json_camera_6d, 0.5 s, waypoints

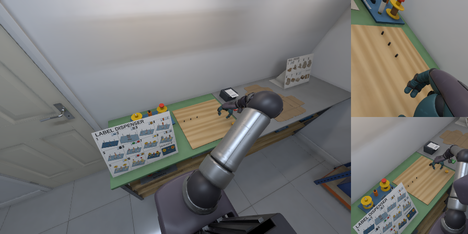R 367 -14 897, 0 67 75, -78 -47 42, 40, tips 15 19 124, 24 74 126, 6 75 126, -10 40 66, -21 39 60. Base. Camera 764, 0 -67 -75
{"arm": {"position": [0.367, -0.014, 0.897], "rotation": [-0.626, 0.582, -0.519, -0.780, -0.467, 0.416], "gripper": 0.040, "thumb": [0.015, 0.019, 0.124], "index": [0.024, 0.074, 0.126], "middle": [0.006, 0.075, 0.126], "ring": [-0.010, 0.040, 0.066], "little": [-0.021, 0.039, 0.060]}, "base": [0.000, 0.000, 0.000]}

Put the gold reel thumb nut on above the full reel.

{"arm": {"position": [0.468, 0.020, 0.903], "rotation": [-0.648, 0.566, -0.510, -0.762, -0.485, 0.430], "gripper": 0.039, "thumb": [0.015, 0.020, 0.124], "index": [0.024, 0.074, 0.126], "middle": [0.006, 0.075, 0.126], "ring": [-0.010, 0.040, 0.066], "little": [-0.021, 0.039, 0.060]}, "base": [0.000, 0.000, 0.000]}
